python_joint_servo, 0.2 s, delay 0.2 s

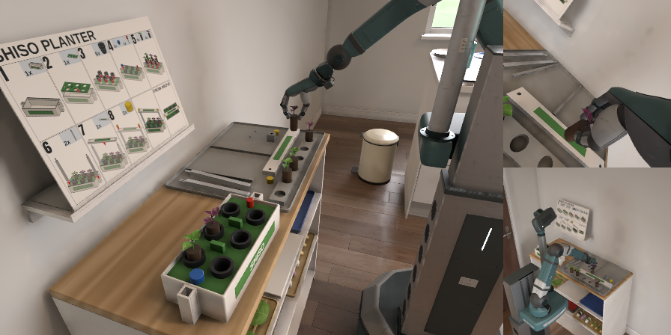R joints -93 27 105 6 0, 17 605 1010, -1 9 -100, -4 100 9, 22, tips 15 28 124, 21 65 125, 4 65 125. Torso joints 649. Base. Camera -1037 338 1438, 80 33 -51, 36 -93 -4
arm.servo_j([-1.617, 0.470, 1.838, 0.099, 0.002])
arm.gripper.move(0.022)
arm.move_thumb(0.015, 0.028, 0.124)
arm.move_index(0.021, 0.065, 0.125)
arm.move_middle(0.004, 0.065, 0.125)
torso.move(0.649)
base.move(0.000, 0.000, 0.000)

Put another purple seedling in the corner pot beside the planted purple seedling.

arm.servo_j([-1.620, 0.480, 1.799, 0.125, 0.005])
arm.gripper.move(0.007)
arm.move_thumb(0.015, 0.031, 0.123)
arm.move_index(0.021, 0.064, 0.125)
arm.move_middle(0.005, 0.064, 0.125)
